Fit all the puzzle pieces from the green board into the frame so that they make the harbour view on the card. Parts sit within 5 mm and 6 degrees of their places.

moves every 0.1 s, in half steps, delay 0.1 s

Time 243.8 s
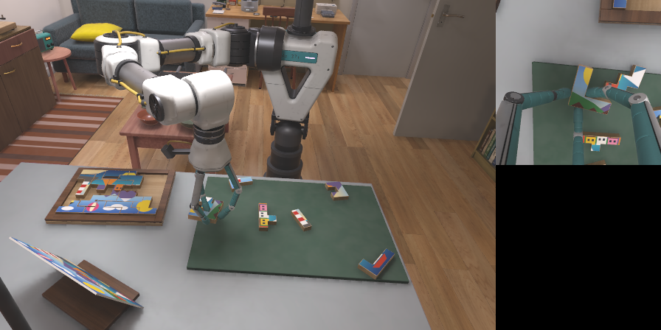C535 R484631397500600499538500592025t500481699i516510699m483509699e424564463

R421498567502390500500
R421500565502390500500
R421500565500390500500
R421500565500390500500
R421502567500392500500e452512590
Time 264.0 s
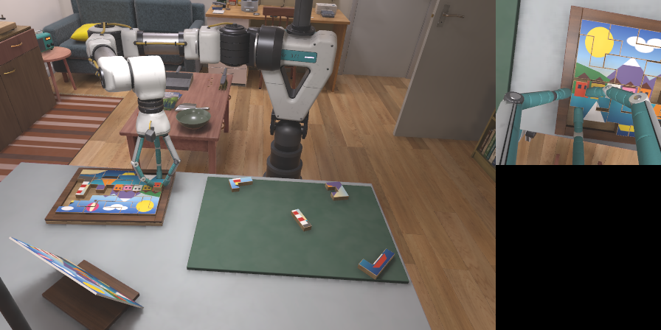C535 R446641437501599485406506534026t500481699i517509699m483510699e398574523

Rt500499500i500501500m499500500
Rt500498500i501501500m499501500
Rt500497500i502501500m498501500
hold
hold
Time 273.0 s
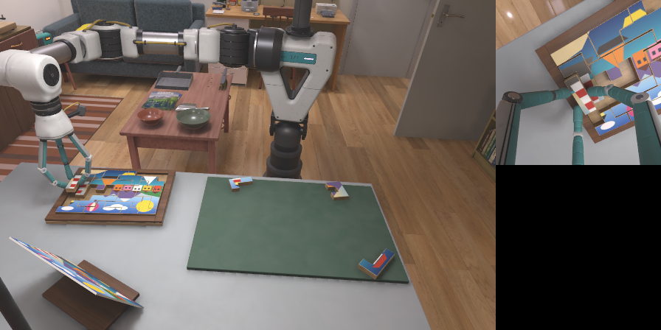C535 R390638431500600501552500414027t500480699i519511699m484508699e398572520

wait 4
R504496501
hold
hold
R502502498
R502506498500502500500
R502510498
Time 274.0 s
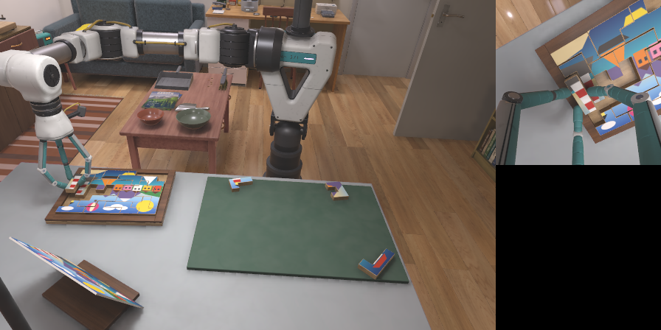C535 R390639430500600500552500414027t500480699i519511699m484508699e398572519

R502510500
R503506505
R503502507
R501502508497500491500
R497502506494500483500
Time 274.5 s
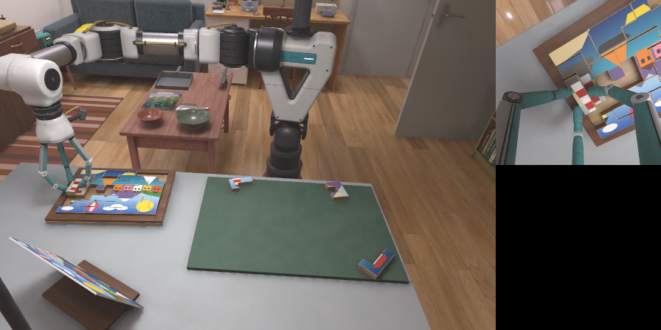C535 R390641431501600500551500414027t500480699i519511699m484508699e398572520

R495502505493500479500
R495500503495500481500m502500500
Rt500499500i498499499m500501500
Rt500496501i501500500m497503500
R502496502498500498500t500495501i503501500m495504500
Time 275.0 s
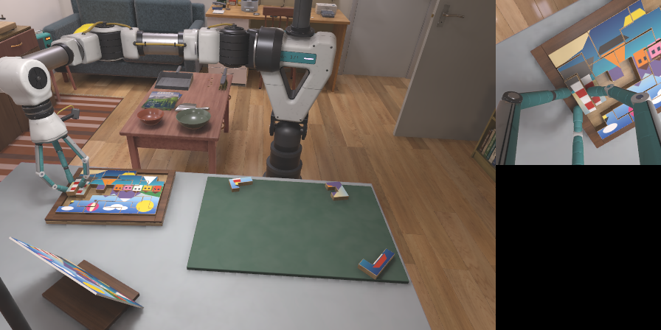C535 R390641431512599497551492414029t500479699i519511699m483509699e398573521

R502496502498500500500i503501500m495504500
Rt500498500
Ri500501500
hold
hold
R504484503t500499500i501501500m499500500
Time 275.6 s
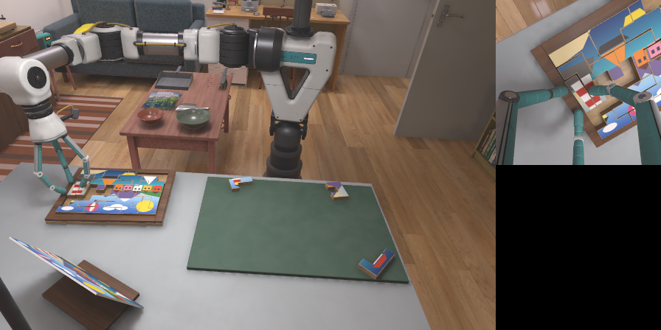C535 R390641431512599497551491414038t500475699i522513699m478513699e398573522

R506470503500498500500
R518460503499492504500t500499500
R534460503501484508500i501500500
R562466503500472510500e500488498
R590472503500458512500e501486496
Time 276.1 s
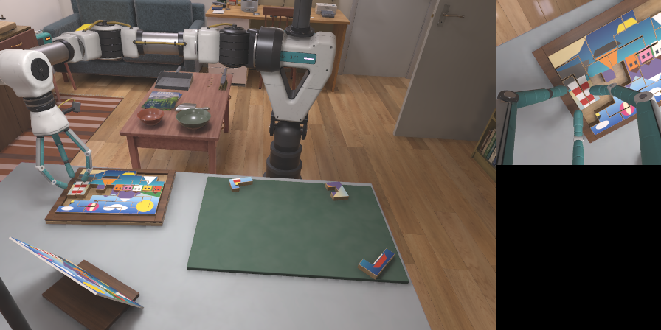C535 R394636431509600497557493418040t500474700i523513699m477513699e398572522

R624480507498440512500
R650488508500426512500
R667492509500416510500
R672494510501412508500
R674496510501412506500
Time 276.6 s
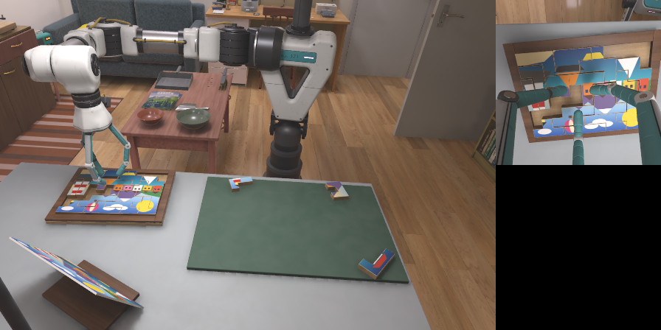C535 R421633432501600500589499455040t500473700i523513699m477513699e398570518

R674496510502412502500
R674498510502412500500e512490431
R674498510500412498500e518486424
R672498512500412498500e523482416
R672496512500412498500
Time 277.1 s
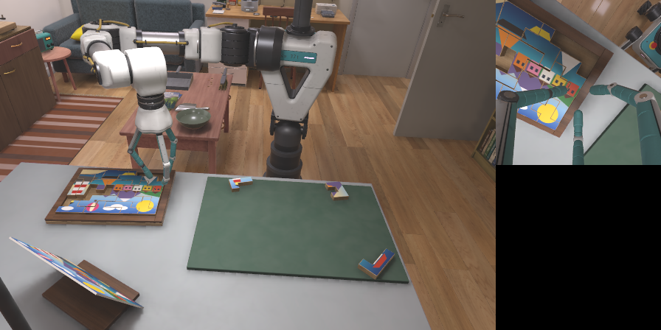C535 R455633434500600500599500514040t500473700i523513699m477513699e401568503

R672496512500412500500
R674498512500412498500
R674498512500412498500
R672498512500412498500e576488374
R672498512500410500500e588484372
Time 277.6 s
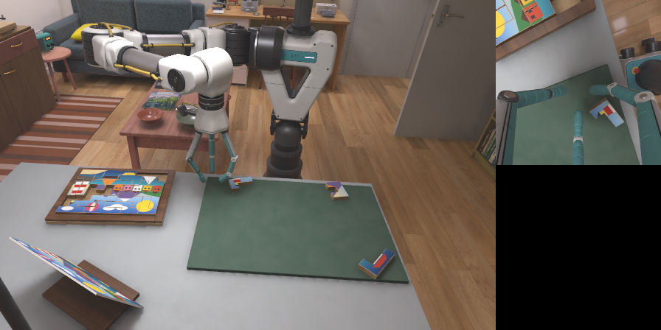C535 R489633435500600500573500568040t500473700i523513699m477513699e413565478

R672498510500412500500
R674500512500412498500
R674500512500412498500
R672500512500412498500
R672500512500412498500
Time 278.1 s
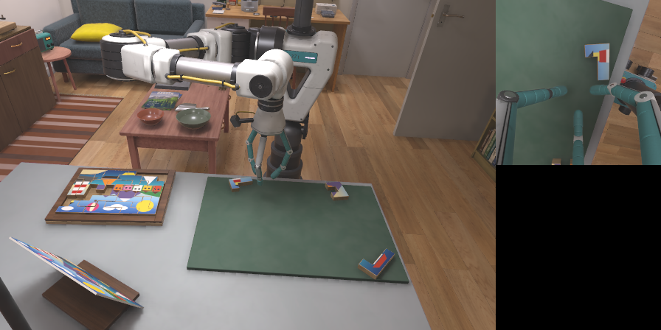C535 R523633437499600500521500598040t500473700i523513699m477513699e437563452

R672500510500412498500
R672502512498412498500e653500426
R668504511498414498500
R658506512498418498500
R638510511500430498500
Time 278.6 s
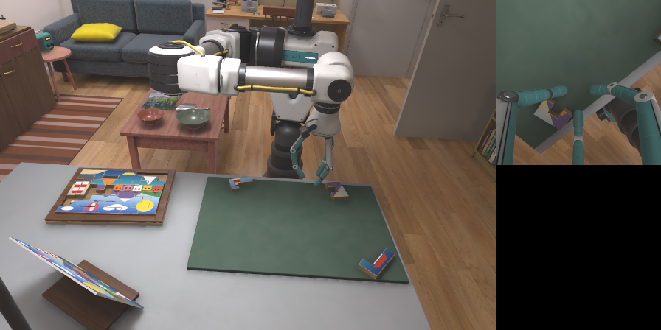C535 R556634438499600500462500592040t500473700i523513699m477513699e468563437

R614514509500442498500
R582520506498458500500
R556524504498472500500
R532520503498484500500
hold
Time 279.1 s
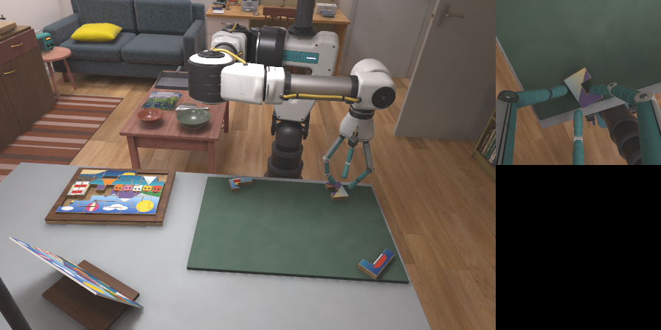C535 R572638439499600500437499578040t500473700i523513699m477513699e484565434

hold
hold
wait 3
R500500502
hold
hold
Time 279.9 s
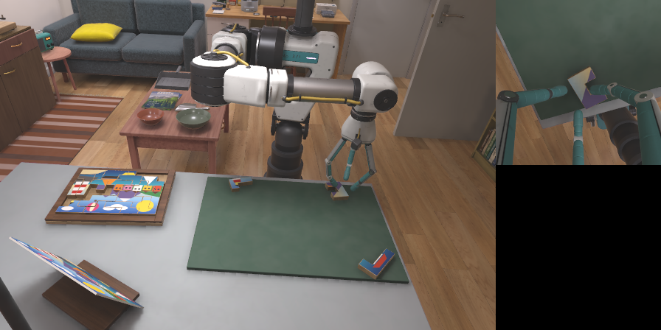C535 R573639439500600500436500577040t500473700i523513699m477513699e485566433

hold
hold
R502512502
R502524502
R502530502
R502526500
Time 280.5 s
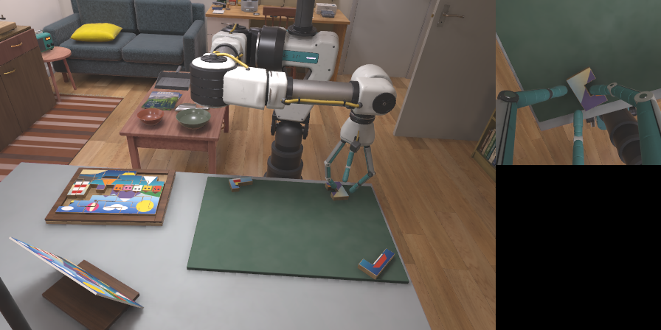C535 R573642439500600500436500577040t500473700i523513699m477513699e485567433

hold
hold
R502502502
Rt500503500i498499500m502499500
Rt500505500i496498500m504498500
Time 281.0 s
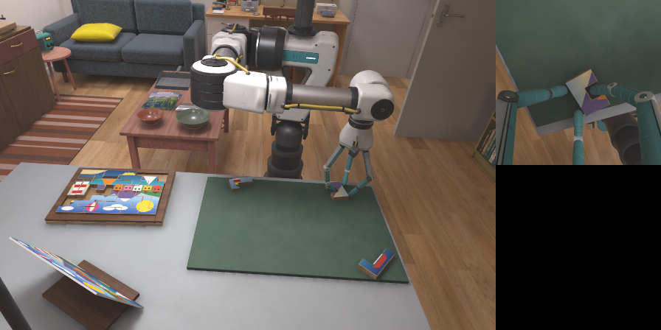C535 R573644439500600500436500577039t500474700i523513699m477513699e485568433

Rt500505500i496498500
Rt500504500i496498500m503498500
Rt500502500i498499500m501499500
Rt500503499i497498499m503499499
Rt500503499i496497499m504499499
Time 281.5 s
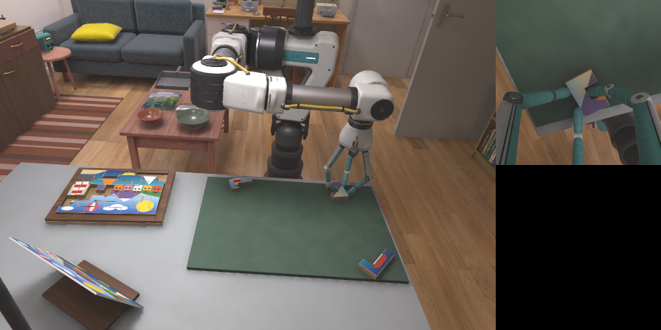C535 R573644439500600500436500577030t500480700i519511700m481510699e485568433

hold
Rm502499500
Ri496498499
hold
Rm502500500
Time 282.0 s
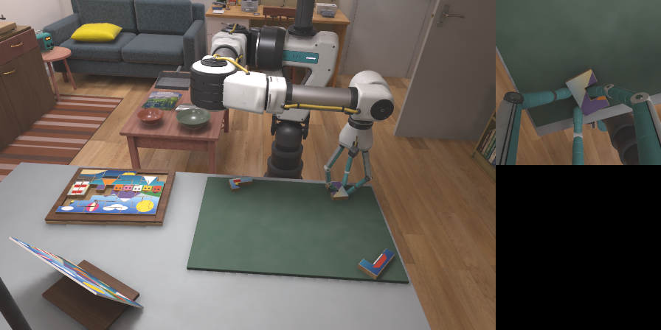C535 R573644439500600500436500577027t500481699i519511699m482509699e485568433

hold
R504496503i496497499
R504482503
R500466502
R488448500500504500500m502501499
R470440498500510500500
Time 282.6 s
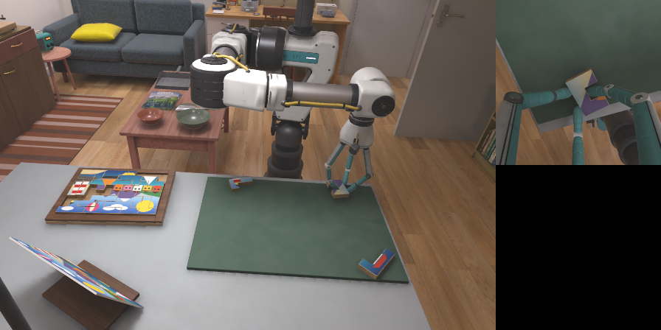C535 R573641440500600500436500577027t500481699i519511700m483509699e485567433

R442446493500518500500
R412458491500528500500
R376472488500538500500
R348482485500546500500
R330488485500550500500
